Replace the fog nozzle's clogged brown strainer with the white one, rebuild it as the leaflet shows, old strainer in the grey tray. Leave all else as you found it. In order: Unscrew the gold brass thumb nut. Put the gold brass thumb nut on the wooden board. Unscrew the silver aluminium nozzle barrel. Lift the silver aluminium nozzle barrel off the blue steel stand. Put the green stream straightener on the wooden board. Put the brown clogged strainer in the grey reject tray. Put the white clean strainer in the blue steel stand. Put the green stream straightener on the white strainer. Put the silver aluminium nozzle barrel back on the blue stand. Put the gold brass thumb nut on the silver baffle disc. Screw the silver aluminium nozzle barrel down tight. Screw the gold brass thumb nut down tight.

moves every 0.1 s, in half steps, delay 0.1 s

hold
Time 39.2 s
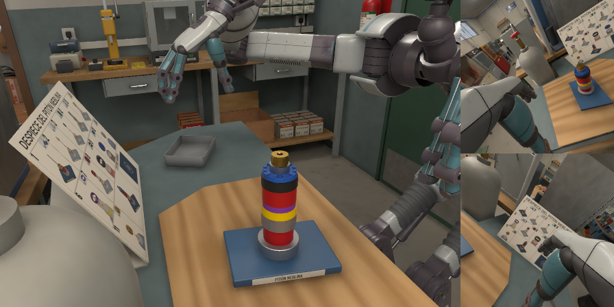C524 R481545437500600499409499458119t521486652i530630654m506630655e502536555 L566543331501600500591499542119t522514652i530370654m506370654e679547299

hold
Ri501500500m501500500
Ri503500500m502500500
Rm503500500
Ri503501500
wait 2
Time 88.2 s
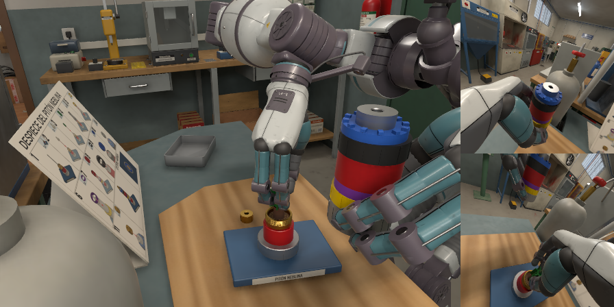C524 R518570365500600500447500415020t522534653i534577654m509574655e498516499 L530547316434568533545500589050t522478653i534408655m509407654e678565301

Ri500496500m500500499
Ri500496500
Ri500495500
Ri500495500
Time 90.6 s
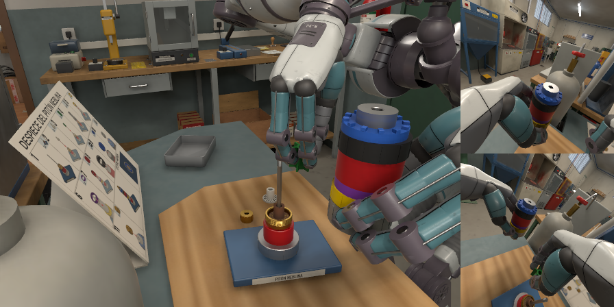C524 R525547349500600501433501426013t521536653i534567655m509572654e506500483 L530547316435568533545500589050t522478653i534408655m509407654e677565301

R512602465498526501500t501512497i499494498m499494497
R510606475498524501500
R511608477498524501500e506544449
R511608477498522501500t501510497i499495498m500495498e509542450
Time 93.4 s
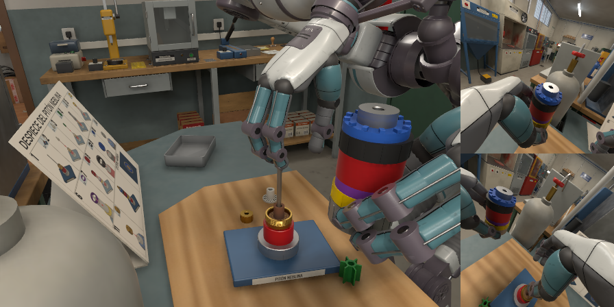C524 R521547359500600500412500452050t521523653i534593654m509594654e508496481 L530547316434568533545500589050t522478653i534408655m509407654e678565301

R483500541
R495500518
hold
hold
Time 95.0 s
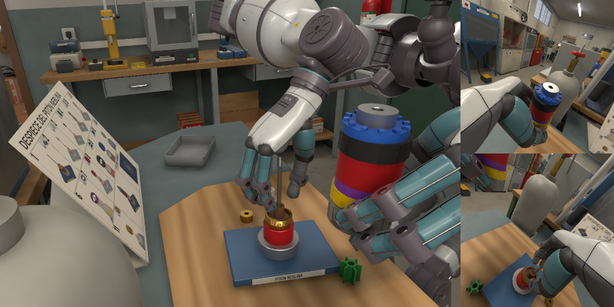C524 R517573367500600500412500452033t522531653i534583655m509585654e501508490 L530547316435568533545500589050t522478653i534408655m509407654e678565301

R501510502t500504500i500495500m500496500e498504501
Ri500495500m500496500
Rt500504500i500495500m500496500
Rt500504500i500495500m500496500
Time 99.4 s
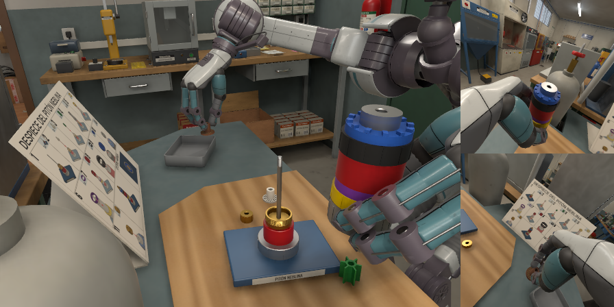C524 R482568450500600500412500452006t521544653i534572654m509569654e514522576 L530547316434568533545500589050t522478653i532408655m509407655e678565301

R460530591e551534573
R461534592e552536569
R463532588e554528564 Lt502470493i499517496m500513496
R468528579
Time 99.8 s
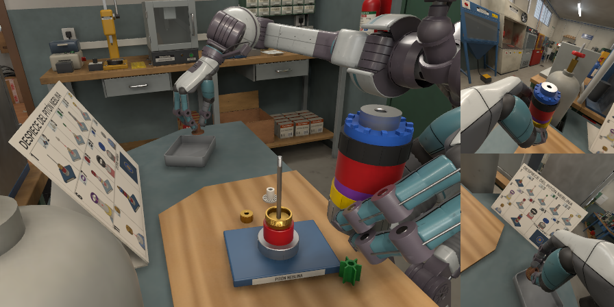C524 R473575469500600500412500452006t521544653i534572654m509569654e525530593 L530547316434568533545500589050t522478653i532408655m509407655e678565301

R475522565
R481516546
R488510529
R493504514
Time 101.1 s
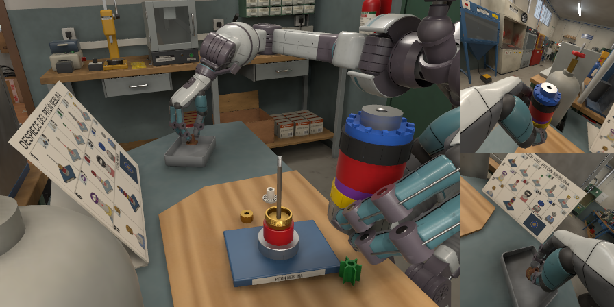C524 R467589483500600500412500452006t521544653i534572654m509569654e535537603 L530547316435568533545500589050t521478653i533408655m509407655e678565301

R501532502 Lt505470493
R501524502
R500520500
hold
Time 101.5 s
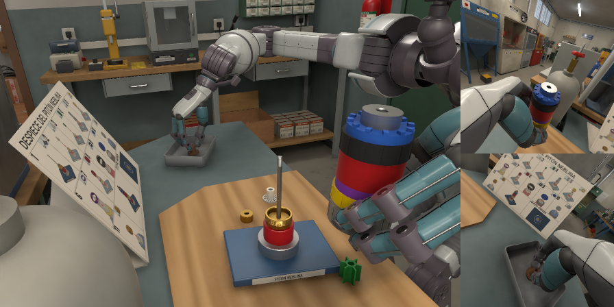C524 R467596483500600500412500452006t521544653i534572654m509569654e535539603 L530547316435568533545500589050t522478653i533408655m509407655e678565301

R500504500500498500500
hold
hold
R500500500
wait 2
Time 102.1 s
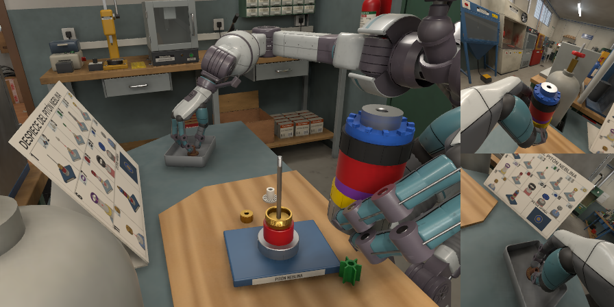C524 R467597483500600500413500451006t521544653i534572654m509568654e535540603 L530547316435568533545500589050t522478653i533408655m509407655e678565301

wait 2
R500500500
Ri498493498m500498500
hold
Rm500498499
Rt501505499i500497499m500499499
R500504503500498500500t501500500i501500500m500500499
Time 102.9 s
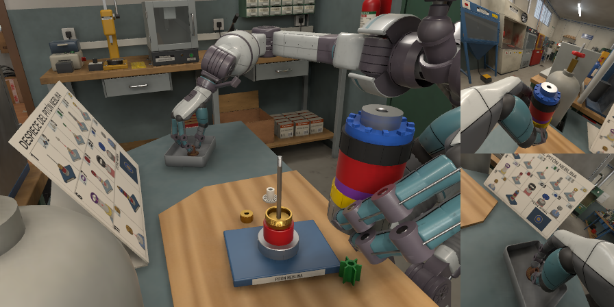C524 R467597483500600500413500451006t521544653i533572655m509569654e535540603 L530547316435568533545500589050t522478653i533408655m509407655e678565301

Rt500499500i500501500
R501502502499502498500m500501500
Rt500499500i500501500m500502501
Rt500499500i500502500m500503501
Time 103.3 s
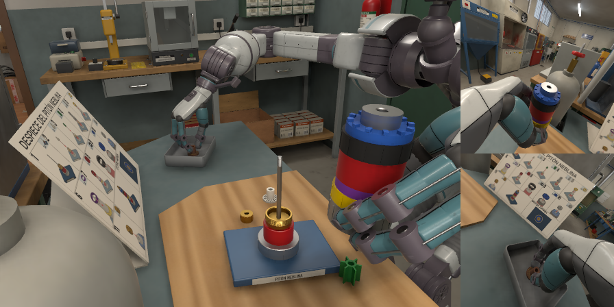C524 R467597483500600500413500451009t521542653i534574655m509569653e535540603 L530547316435568533545500589050t522478653i533408655m509407655e678565301

R500498500t500495500i500506500m500507501
R500492500t500491500i500509500m500512500
R500474500t500489500i500511500m500514500
R502452499t500488500i500511500m500513500
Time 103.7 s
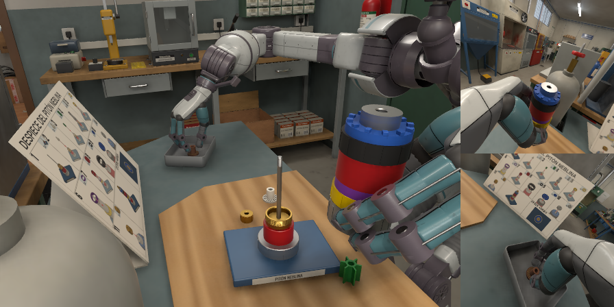C524 R467596483500600500413500451024t521536653i534581655m509579654e535540603 L530547316435568533545500589050t522478653i533408655m509407655e678565301

R512440484m500509500
R528438462
R542456439e464476465
R555480423e455476455
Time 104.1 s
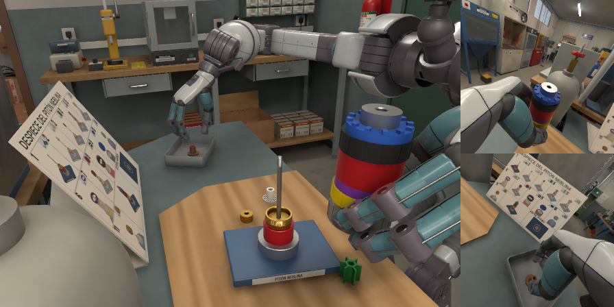C524 R471584477500600499413500451043t521526653i534590655m509590654e533537602 L530547316435568533545500589050t522478653i533408655m509407655e678565301

R559496416e451482447
R559502416e447486440
R559502416e446484433
R561502417e447482427
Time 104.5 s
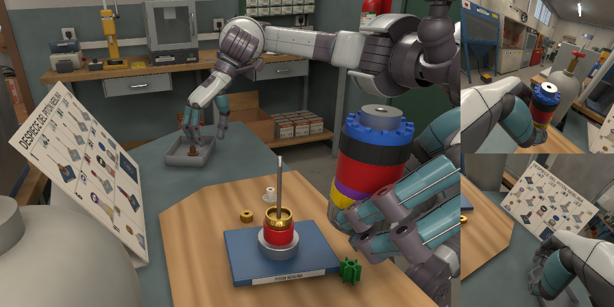C524 R484583460500600500413500451044t521526653i534590655m509590654e523533590 L530547316435568533545500589050t522478653i533408655m509407655e678565301

R562502416e447482421
R562502416500500500500e447484416
R559502416e449482409
R559502416e452482403
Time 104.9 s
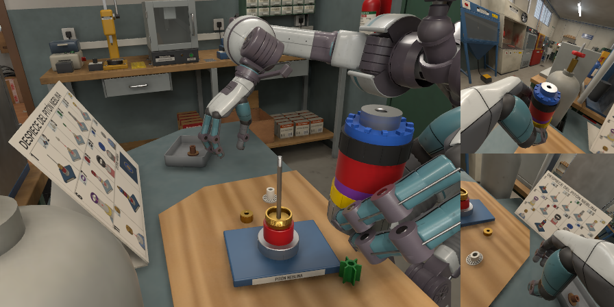C524 R498583442500600500413500451044t521526653i534590655m509590654e511529574 L530547316435568533545500589050t522478653i533408655m509407655e678565301

R561502417e456486398
R561500417e461482395
R556502421
R550500430
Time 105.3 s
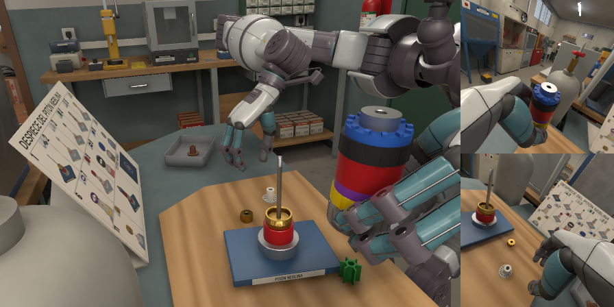C524 R510584424500600500413500451044t521526653i534590655m509590654e502526552 L530547316435568533545500589050t522478653i533408655m509407655e677566301

R539502447
R525500465e492488448
R514500482e496492477
hold
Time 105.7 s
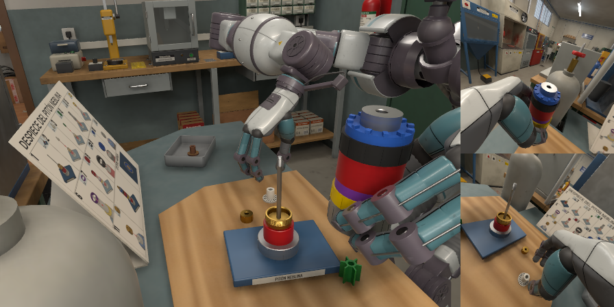C524 R518584413500600500413500451044t521526653i534590655m509590654e497523535 L530547316435568533545500589050t522478653i533408655m509407655e678565301

hold
hold
R500500500
hold
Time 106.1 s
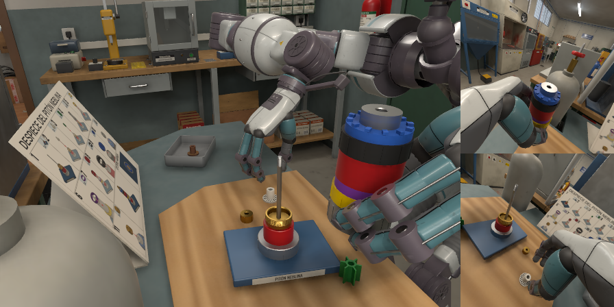C524 R518584413500600500413500451044t521526653i534590655m509590654e497523534 L530547316435568533545500589050t522478653i533408655m509407655e678565301

Rt500501500i500499500
R503516500t500505500i500496500m500497500
R504542499t500506500i500495500m500496500
R503556497i500494500m500496500
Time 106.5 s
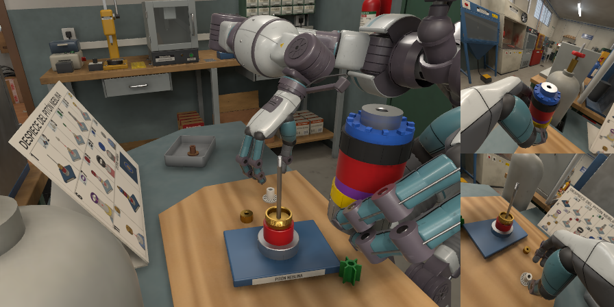C524 R519586413500600500413500451039t521528653i534588655m509589654e497524534 L530547316435568533545500589050t522478653i533408655m509407655e678565301

R502554499t500504500i500494500m500496500e496522493
R503536500t500503500i500494500m500496500e497514497
R503514500t500503500i500494500m500496500
Rt500503500i500494500m500496500
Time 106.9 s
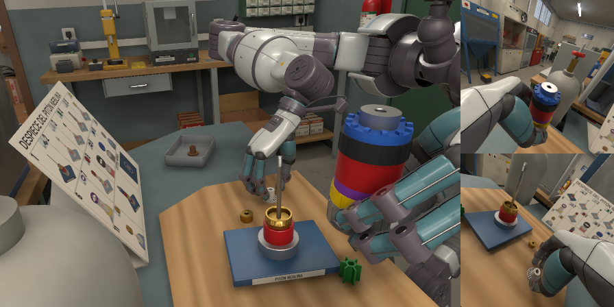C524 R519596413500600500413500451028t521533653i534580655m509584654e496529532 L530547316435568533545500589050t522478653i533408655m509407655e678565301

Rt500504500i500494500m500496500
Rt500504500i500494500m501496500
Rt500504500i500494500m501496500
Rt500504500i500494500m500496500
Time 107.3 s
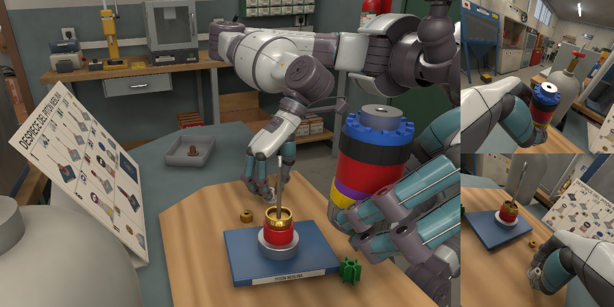C524 R519596413500600500413500451018t522537653i534573655m509579654e496530532 L530547316435568533545500589050t522478653i533408655m509407655e678565301

Rt500504500i500494499m500495500
Rt500504500i500494499m500495500
Rt500504500m500495500
Rt500501500i499500500m499500500
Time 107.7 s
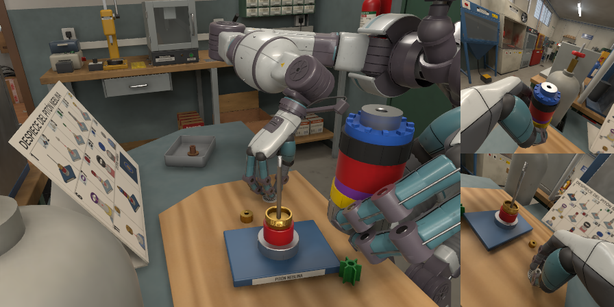C524 R519596413500600500413500451009t522541653i534566654m509574655e496530532 L530547316435568533545500589050t522478653i533408655m509407655e678565301

Rt500505499i499500500m500499499
Rt500509497i499498499m500497498
R500482500t501510497i499496499m500495498
R500454497i499495498
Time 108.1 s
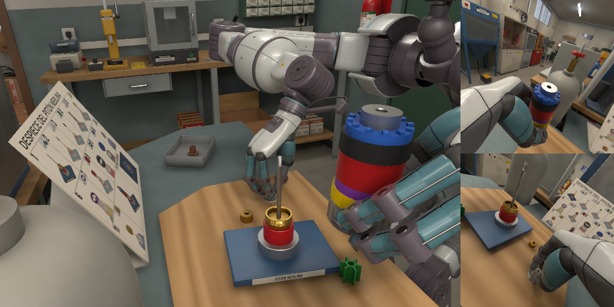C524 R519596413500600500413500451007t522543653i533566654m509574654e496530532 L530547316435568533545500589050t522478653i533408655m509407655e678565301

R498428486t500509497i499495498m499493497e505458488
R499412472e503446473
R500406457e505444461
R499406450e506446455
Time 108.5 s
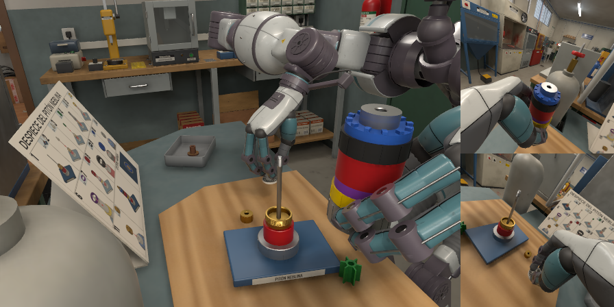C524 R519580408500600500413500451005t522544652i533564654m508573654e497522530 L530547316435568533545500589050t522478653i533408655m509407655e678565301

R498408449e509446450
R498408449
R498408449 Lt503470493i499516497
R498408449e513452451
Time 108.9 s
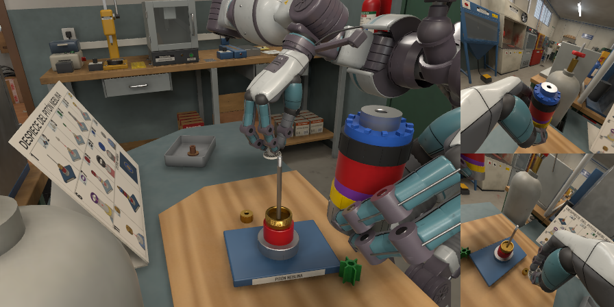C524 R519560397500600500413500451004t522544652i533564654m508573654e498511520 L530547316435568533545500589050t522478653i533408655m509407655e678565301

R498422438e514456440
R498442422e515464423
R496470410t499508498i500498500e513480414
R496496408e510496417
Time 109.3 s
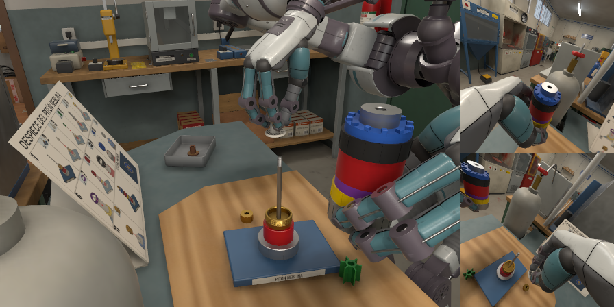C524 R518545382501600500413501451004t522544652i533564654m508573654e501502507 L530547316435568533545500589050t522478653i533408655m509407655e678565301

R496508423e510500427
R498508443
R498504467
hold
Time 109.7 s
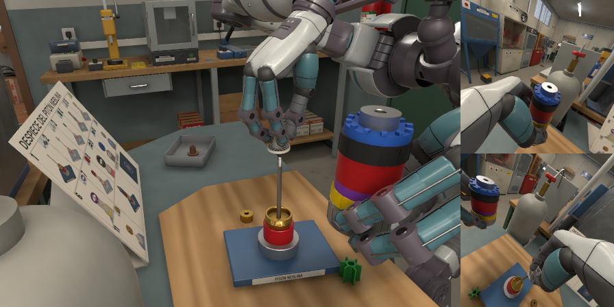C524 R518545367501600500413501451004t522544653i534564654m508573654e504501491 L530547316435568533545500589050t522478653i533408655m509407655e678565301

R500502500498500501500
hold
hold
hold
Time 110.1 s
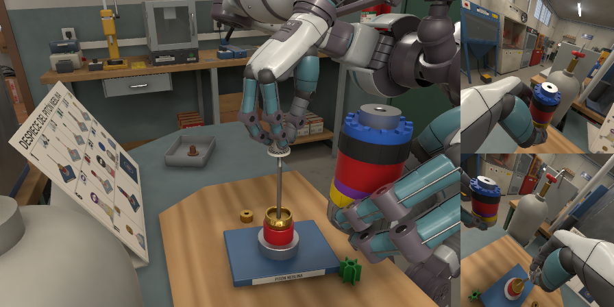C524 R518546366500600500413500451004t522544653i534564654m508573654e504501490 L530547316435568533545500589050t522478653i533408655m509407655e678565301

R500500500
R502504499
R503506500t498508498i499498499
R503508500
R500508500
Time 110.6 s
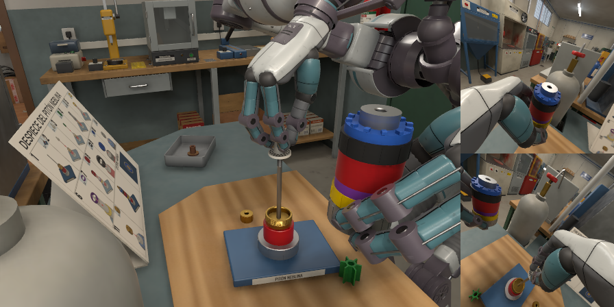C524 R518547366500600500413500451005t522544653i533564654m508573654e504502490 L530547316435568533545500589050t522478653i533408655m509407655e678565301

R500510500
R500510500
R501510502
R501506502
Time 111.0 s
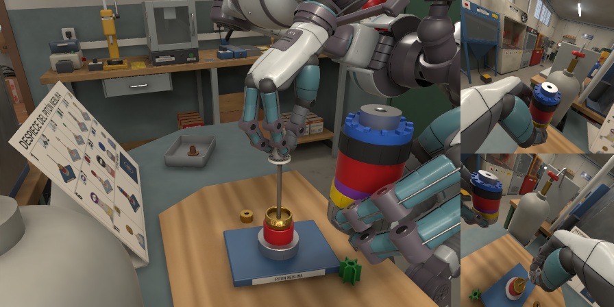C524 R518549366500600500413500451005t521544653i533564654m508574654e503503489 L530547316435568533545500589050t522478653i533408655m509407655e678565301

hold
R500500500
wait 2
R501516502
R501542502
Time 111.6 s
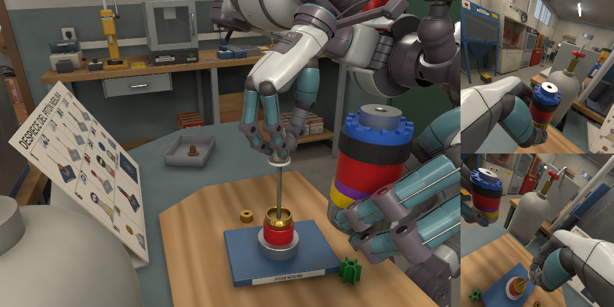C524 R518550366500600500413500451005t521544653i533564654m508574654e503504489 L530547316435568533545500589050t522478653i533408655m509407655e678565301

R500564500e492528497
R500572500e493526495
R500570500
R501564502
